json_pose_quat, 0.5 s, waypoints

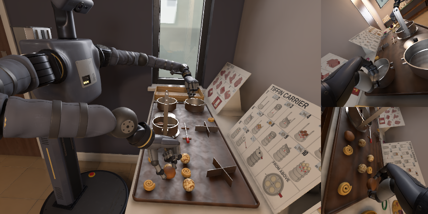R 539 -299 76, 37 -17 -91, 49 87 4, 22, tips 15 21 124, 15 71 125, 7 44 67, -10 41 59, -22 41 54. L 591 413 80, 17 -33 -93, -43 82 -38, 20, tips 15 -29 125, 24 -64 125, 6 -65 125, -10 -40 66, -21 -39 60. Base. Camera 574 -708 454, -15 91 -39, 98 18 3
{"right": {"position": [0.539, -0.299, 0.076], "rotation": [0.207, 0.254, 0.944, -0.037], "gripper": 0.022, "thumb": [0.015, 0.021, 0.124], "index": [0.015, 0.071, 0.125], "middle": [0.007, 0.044, 0.067], "ring": [-0.010, 0.041, 0.059], "little": [-0.022, 0.041, 0.054]}, "left": {"position": [0.591, 0.413, 0.080], "rotation": [0.045, -0.236, 0.953, -0.187], "gripper": 0.020, "thumb": [0.015, -0.029, 0.125], "index": [0.024, -0.064, 0.125], "middle": [0.006, -0.065, 0.125], "ring": [-0.010, -0.040, 0.066], "little": [-0.021, -0.039, 0.060]}, "base": [0.000, 0.000, 0.000]}

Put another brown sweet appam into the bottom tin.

{"right": {"position": [0.534, -0.258, 0.190], "rotation": [0.204, 0.263, 0.942, -0.039], "gripper": 0.006, "thumb": [0.016, 0.027, 0.123], "index": [0.016, 0.066, 0.124], "little": [-0.021, 0.040, 0.054]}, "left": {"position": [0.591, 0.413, 0.079], "index": [0.024, -0.065, 0.125], "ring": [-0.010, -0.041, 0.065]}, "base": [0.000, 0.000, -0.001]}
